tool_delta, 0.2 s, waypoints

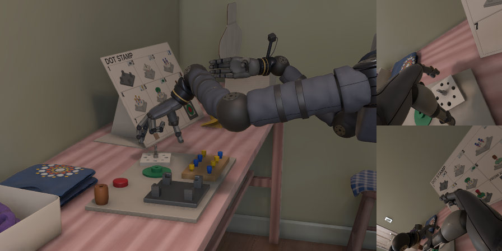R 130 302 1879, -53 -6 -85, -85 3 53, 96, tips 15 -12 123, 21 106 124, 4 106 125, -13 107 122, -28 104 102. L -84 485 1624, -1 100 0, 100 1 -4, 96, tips 15 12 123, 23 -106 124, 6 -106 125, -10 -40 66, -21 -39 60. Base. Camera 562, 0 26 96, 100 0 0

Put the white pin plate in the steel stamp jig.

R500500500 L492487503500500499500t500500500i500500500m500500500r500500500l500500500 B500500500
